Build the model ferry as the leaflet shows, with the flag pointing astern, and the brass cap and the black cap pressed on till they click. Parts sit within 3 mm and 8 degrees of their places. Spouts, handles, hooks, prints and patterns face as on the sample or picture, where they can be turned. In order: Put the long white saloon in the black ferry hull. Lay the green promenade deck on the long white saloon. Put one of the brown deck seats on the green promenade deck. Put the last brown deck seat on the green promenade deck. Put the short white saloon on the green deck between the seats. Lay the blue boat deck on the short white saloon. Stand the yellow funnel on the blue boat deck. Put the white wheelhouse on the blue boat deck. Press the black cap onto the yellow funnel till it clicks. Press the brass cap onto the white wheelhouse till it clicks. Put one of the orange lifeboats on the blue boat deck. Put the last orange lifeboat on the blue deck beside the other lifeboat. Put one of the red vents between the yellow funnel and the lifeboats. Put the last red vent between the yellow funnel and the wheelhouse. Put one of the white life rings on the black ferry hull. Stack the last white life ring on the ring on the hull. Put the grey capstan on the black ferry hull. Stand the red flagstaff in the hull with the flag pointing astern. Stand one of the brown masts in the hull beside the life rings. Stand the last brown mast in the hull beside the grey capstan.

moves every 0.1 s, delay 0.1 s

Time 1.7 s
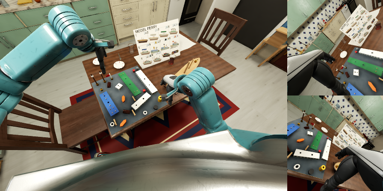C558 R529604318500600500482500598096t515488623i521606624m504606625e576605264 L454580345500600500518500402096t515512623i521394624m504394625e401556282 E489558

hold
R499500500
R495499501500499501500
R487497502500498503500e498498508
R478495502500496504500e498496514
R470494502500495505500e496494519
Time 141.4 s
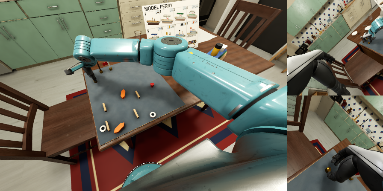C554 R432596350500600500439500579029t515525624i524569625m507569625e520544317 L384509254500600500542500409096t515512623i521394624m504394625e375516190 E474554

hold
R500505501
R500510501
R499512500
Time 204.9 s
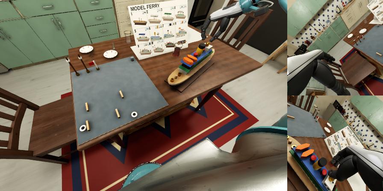C554 R579556375500600507422496563022t515528624i524565625m506566625e618535295 L384509254500600500542500409096t515512623i521394624m504394625e375516190 E474554

R500518500
R500528500
R500527500
R500518500
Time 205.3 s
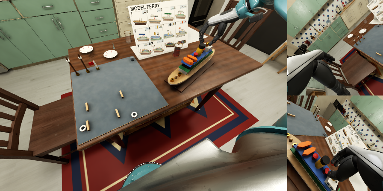C554 R579564375501600507422496563024t515527625i524566625m506566626e619535294 L384509254500600500542500409096t515512623i521394624m504394625e374516190 E474554

R500508500
hold
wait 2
Rt500496501i499506502m500496497
Rt500484502i498518503m499484486
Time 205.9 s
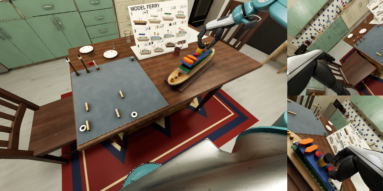C554 R579567375501600507422496563025t515527625i524567626m506566625e620535292 L384509254500600500542500409096t515512623i521394624m504394625e374516190 E474554

Rt500473501i496528501m499477467
Rt500469499i495532497m499483461
Rt501477498i494522496m501493465
Rt501484496i495512496m501499480
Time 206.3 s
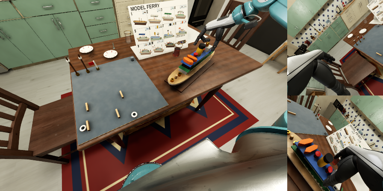C554 R579567375501600507422496563057t515499626i520598626m505543589e620535292 L384509254500600500542500409096t515512623i521394624m504394625e374516190 E474554

Rt500492498
Rm500500497
hold
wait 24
R496486497500499500500t500505501i499500500
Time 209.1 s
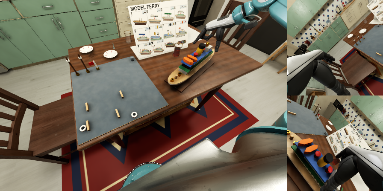C554 R579567375501600507422496563070t515488623i516601625m506543575e620535292 L384509254500600500542500409096t515512623i521394624m504394625e374516190 E474554

R490475491500498500500t500511501i499495500
R477478480500494500500t500515501i500490500
R465491469499490499500t500513497i500490498
R458498464499489499500t500512491i500490492
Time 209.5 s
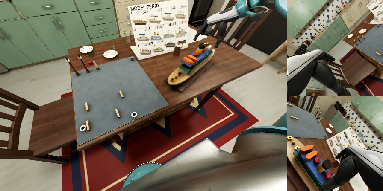C554 R575560371500600507420496560057t515498624i515595626m506543575e620534293 L384509254500600500542500409096t515512623i521394624m504394625e374516190 E474554

R456500462499488500500t500513483i500488484
R456500462499488501500t501510485i501489484
R457500462498488500500t501511490i502490489
R457500462498488500500t500502498i500501501m500500499
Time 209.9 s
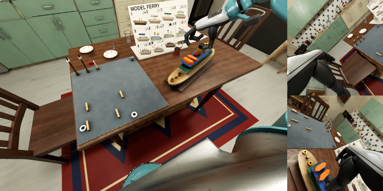C554 R554559354500600506410498544031t516515608i516578609m506543575e620534291 L384509254500600500542500409096t515512623i521394624m504394625e374516190 E474554

R456500463499488500500t500505498i500498499m500500497
R457500463499488500500t500502499m500500499e490502515
R457500463499488500500i501494497e488500517
R457502462498488500500i500497499m500500502
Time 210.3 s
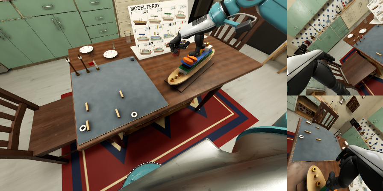C554 R536559338500600505404499528024t516520606i516575608m506544573e616535297 L384509254500600500542500409096t515512623i521394624m504394625e374516190 E474554

R457506463498488500500m500500501
R458512464499488501500t500503500i500497499m500500498
R460519465499488501500t500499500i500499500m501500500
R462527467499488500500t500501500i500497500m500500499
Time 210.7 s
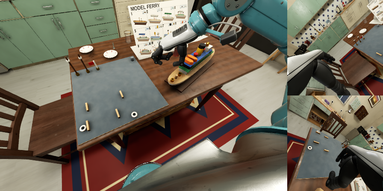C554 R518563323500600503401499511021t516521606i517571607m506544573e608537307 L384509254500600500542500409096t515512623i521394624m504394625e375516190 E474554

R464532470499488500500i500501500m500500501
R468538472499488500500i500502500
R471541474499488500500m500500501
R472543476499488500500e475522512
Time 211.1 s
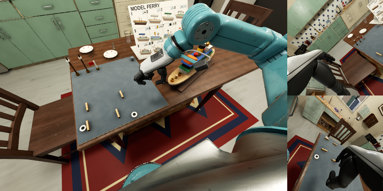C554 R504577311500600502400500494021t516522606i517572607m506543574e596545315 L384509254500600500542500409096t515512623i521394624m504394625e375516190 E474554

R473544477499488500500t500499500e474522510
R475541479499489500500
R479536481499491500500
R485530487500494501500
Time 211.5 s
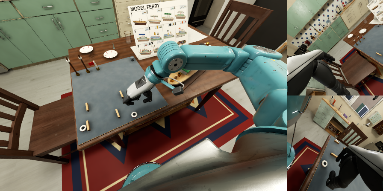C554 R493595302500600500403500477022t516521606i517573607m506543574e585555318 L384509254500600500542500409096t515512623i521394624m504394625e374516190 E474554

R491523492500496501500
R496513496
R499505499
hold
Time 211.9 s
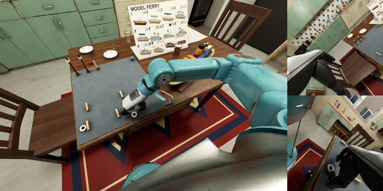C554 R489603299500600500404500472022t516521606i517573607m506543574e583559318 L384509254500600500542500409096t515512623i521394624m504394625e374516190 E474554

hold
hold
R500503500500497500500
R500506500500495500500
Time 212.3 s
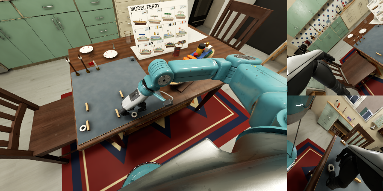C554 R489603299500600500404500471022t516521606i517573607m506543574e583559318 L384509254500600500542500409096t515512623i521394624m504394625e374516190 E474554

R500509500500496500500
R500510500500498500500
R500510500
R500509500
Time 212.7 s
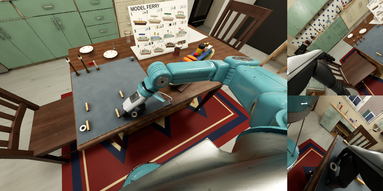C554 R489607299500600500405500467022t516521606i517573607m506543574e583560318 L384509254500600500542500409096t515512623i521394624m504394625e374516190 E474554

R500506500
hold
Ri500500501
Rt501502500i500498501
Rt501505500i500496501
Ri500496501
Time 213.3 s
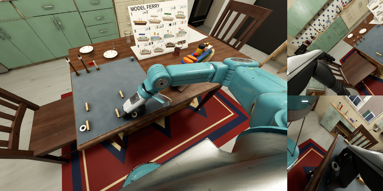C554 R489609299499600500405499467022t517521606i517572607m506543574e583561317 L384509254500600500542500409096t515512623i521394624m504394625e374516190 E474554

Ri500495500
Rt500502500i501495500
Ri501495500
R501501500t500502500i501495500
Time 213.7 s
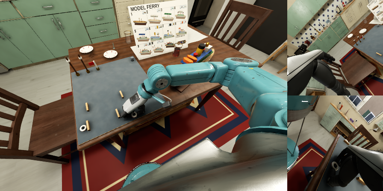C554 R489609299499600500405499467014t517526606i517567607m506543574e583561317 L384510254500600500542500409096t515512623i521394624m504394625e374516190 E474554

Rt500502500i500496500
Rt500500499i500499500
Rt500502499i500498499m500500497
Rt500503498i500497498
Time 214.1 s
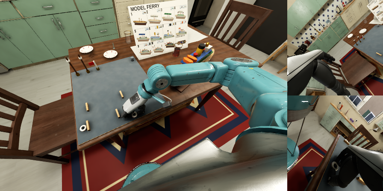C554 R489608299499600500405499467013t517527606i518565607m506543574e583561317 L384509254500600500542500409096t515512623i521394624m504394625e374516190 E474554

Rt500503499m500500497
Rt500504499i501495499m500500497
Rm500500497
Rm500500497
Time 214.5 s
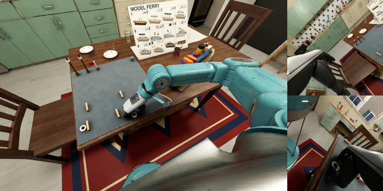C554 R489609299500600500405500468011t517528606i518565607m506544570e583561317 L384509254500600500542500409096t515512623i521394624m504394625e374516190 E474554

Ri501495499m500500497
hold
Rm500500497
hold
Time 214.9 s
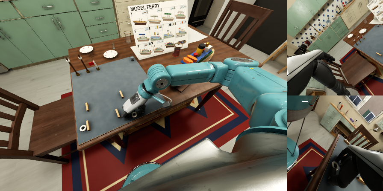C554 R489608299500600500405500468011t517529606i518565607m506544567e583561317 L384509254500600500542500409096t515512623i521394624m504394625e374516190 E474554

Rm500500497
R503494502
R508482506500502500500
R515470513500505500500m500501499
R523464520500508500500
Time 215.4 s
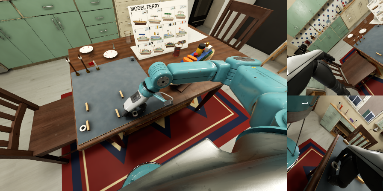C554 R492604300500600500405500469011t517529606i518565608m506544563e587557317 L384509254500600500542500409096t515512623i521394624m504394625e374516190 E474554

R529464526500510500500
R533467529500510499500
R536473531500510499500
R539481533499510500500
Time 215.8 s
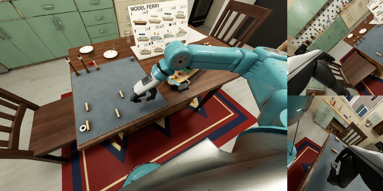C554 R502591310500600500402500481011t517529606i518565608m506545563e597550314 L384509254500600500542500409096t515512623i521394624m504394625e374516190 E474554

R541489535499510500500
R542495536500510500500
R542499537500510499500
R542501537500510499500
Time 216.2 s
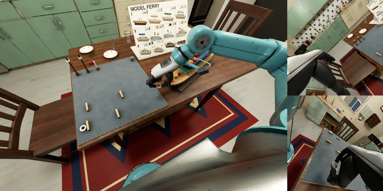C554 R519585324499600499400499495011t517529606i518565608m506545563e610543304 L384509254500600500542500409096t515512623i521394624m504394625e374516190 E474554

R540501535500510499500
R536500531500509500500
R529501525500507500500
R521505518500505499500
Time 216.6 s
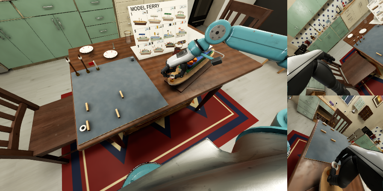C554 R536585338500600499400500509011t517529606i518565608m506545563e617539296 L384509254500600500542500409096t515512623i521394624m504394625e374516190 E474554

R512506510500503499500
R505503504
hold
hold
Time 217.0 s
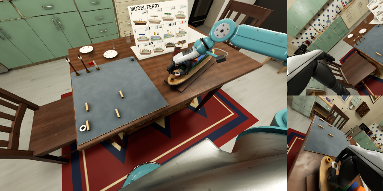C554 R542587343500600499401500514011t517529606i518565608m506545563e618539294 L384509254500600500542500409096t515512623i521394624m504394625e374516190 E474554

hold
hold
R500502501501500500500
R500504502
R500507501
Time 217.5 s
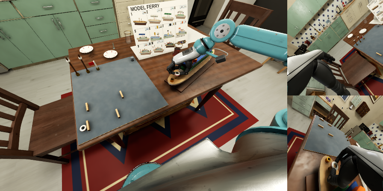C554 R542587343500600500401500514011t517529606i518565608m506545563e618539294 L384509254500600500542500409096t515512623i521394624m504394625e374516190 E474554

R500508500
R500510500
R500510500
R500510500
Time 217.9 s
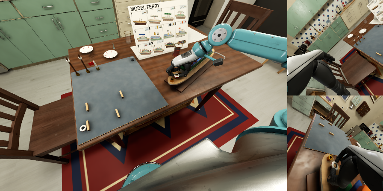C554 R542591343500600500401500514011t517529606i518565608m506545563e618539294 L384509254500600500542500409096t515512623i521394624m504394625e374516190 E474554

R500509500
R500507500
hold
hold
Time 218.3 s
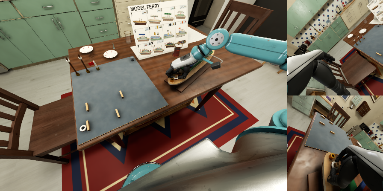C554 R542594343500600500401500514011t517529606i518565608m506545563e618540294 L384509254500600500542500409096t515512623i521394624m504394625e374516190 E474554

Rt500502499i500496498
Rt500501500i500498500
Rt500499500i500501500
Rt500498500
Rt500498500i500502500
Rt500497500i500503500
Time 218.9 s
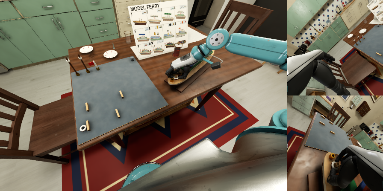C554 R542594343500600500401500514013t517527606i518566607m506545563e618540294 L384509254500600500542500409096t515512623i521394624m504394625e374516190 E474554

Rt499496500i499505500
Rt499496500
Rt499498500i499504501
Ri500503501
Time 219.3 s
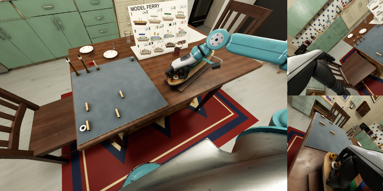C554 R542594343500600500401500514019t517523606i517570607m506545563e618540294 L384509254500600500542500409096t515512623i521394624m504394625e374516190 E474554

R499498500t500498500i500505501m500499503
R497486499t500499500m500500506
R493475496500501500500t500499500i499503500m500500506
R477479487500505500500i499499500m500500506
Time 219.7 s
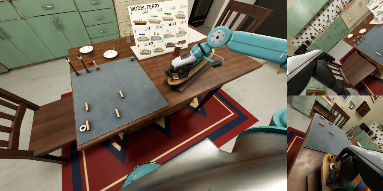C554 R541589342500600500401500515023t517522606i517574608m506544568e618539294 L384509254500600500542500409096t515512623i521394624m504394625e374516190 E474554

R460491477500509500500m500500505
R450499472500511500500i500498500m500499505e486505518
R449499471500511501500e481507522
R450499471500511501500
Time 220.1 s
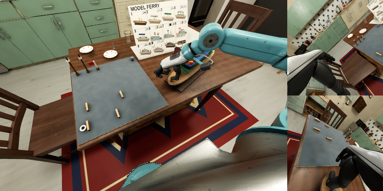C554 R525587334501600500404501526022t517521606i517573608m506543573e615540299 L384509254500600500542500409096t515512623i521394624m504394625e374516190 E474554

R450500470500511501500
R449500471500512500500
R449500471500512500500
R450500471500511501500
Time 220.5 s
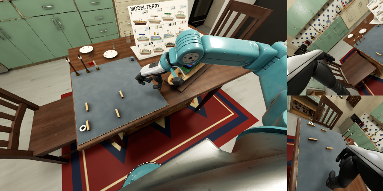C554 R501586320501600500410501543021t517521606i517572608m506543574e595548315 L384509254500600500542500409096t515512623i521394624m504394625e374516190 E474554

R450500470500511501500e434512527
R450500471500511501500
R449500471500511500500
R449503471500511500500
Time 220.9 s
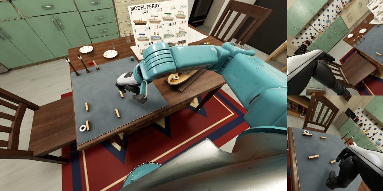C554 R480586308500600500418500557021t517521606i517572608m506543574e566553324 L384509254500600500542500409096t515512623i521394624m504394625e375516190 E474554

R450506470500511500500
R451510470500511501500e429508490
R451514471500511501500e434507484
R452517472500511501500
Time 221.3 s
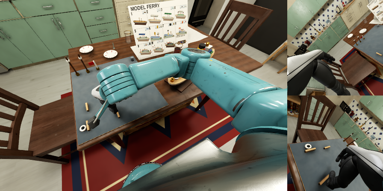C554 R462589298500600500427500568021t517521606i517572608m506543574e543556323 L384509254500600500542500409096t515512623i521394624m504394625e375516190 E474554

R453519472500510500500
R457519474500509500500e451502474
R463518478500508501500e459494477
R473517485500506501500e473497482
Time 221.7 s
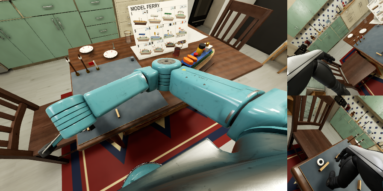C554 R442598286501600500438500579021t517521606i517572608m506543574e515558311 L384509254500600500542500409096t515512623i521394624m504394625e375516190 E474554

R484517491500504501500
R493511495
hold
hold
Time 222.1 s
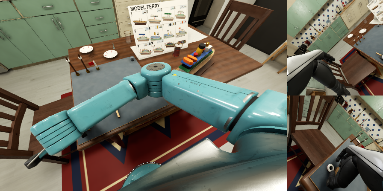C554 R437603284500600500441500581021t517521606i517572608m506543574e511559307 L384509254500600500542500409096t515512623i521394624m504394625e374516190 E474554

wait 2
R500505500500498500500
R500509500500497500500
R501511500
R501510499
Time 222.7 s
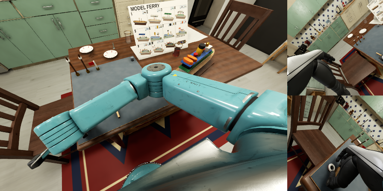C554 R437604284500600500440500580021t517521606i517572608m506543574e512560308 L384509254500600500542500409096t515512623i521394624m504394625e374516190 E474554

R500509500
R500507500
R500504500
hold
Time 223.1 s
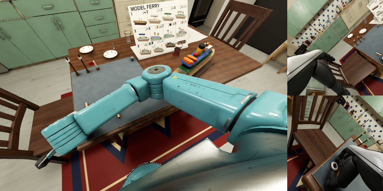C554 R437608284500600500439500579021t517521606i517572608m506543574e512562307 L384509254500600500542500409096t515512623i521394624m504394625e374516190 E474554

Rt500502500i500497500
Rt501505500i501495500
hold
R500501500i501495500
Rt500502500i500495500
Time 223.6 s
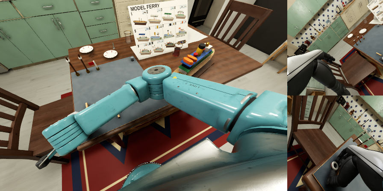C554 R437608284500600500439500579015t517525606i517568607m506543574e512562307 L384509254500600500542500409096t515512623i521394624m504394625e374516190 E474554

hold
Rt500502500i500496500
Rt500500499i500499500
Rt500502499i500498499m500500498
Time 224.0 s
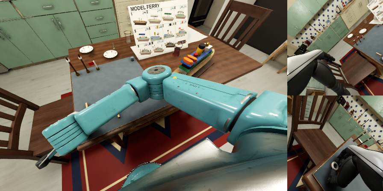C554 R437608284500600500439500579013t517526606i518565608m506543574e512562307 L384509254500600500542500409096t515512623i521394624m504394625e374516190 E474554

Rt500503498i501496498m500500497
Rm500500497
Rt500504499i501495499m500500497
Rm500500497
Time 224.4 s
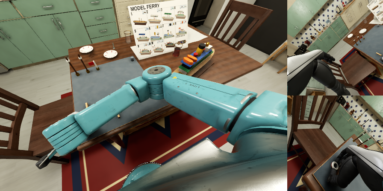C554 R437608284500600500439500579011t517528606i518565607m506543571e512562307 L384509254500600500542500409096t515512623i521394624m504394625e374516190 E474554

Rm500500497
Rm500500497
Rm500500497
hold
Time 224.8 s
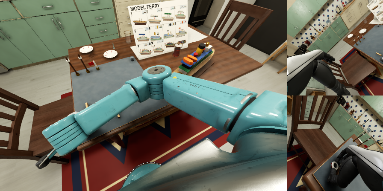C554 R437608284500600500439500579010t517528606i518565608m506543568e512562307 L384509254500600500542500409096t515512623i521394624m504394625e374516190 E474554

Rm500500497
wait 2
R503486502m500501498
R509473505500499500500
R523468513500497500500e518483520
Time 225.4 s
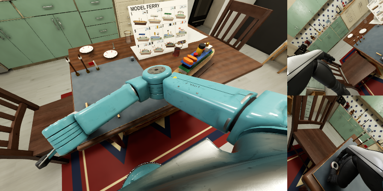C554 R438607284500600500439500579010t517529606i518565608m506543564e513562308 L384509254500600500542500409096t515512623i521394624m504394625e375516190 E474554

R536473521500495499500e534484528
R544476526500495500500e545486530
R546477527500495500500
R547480527500494499500
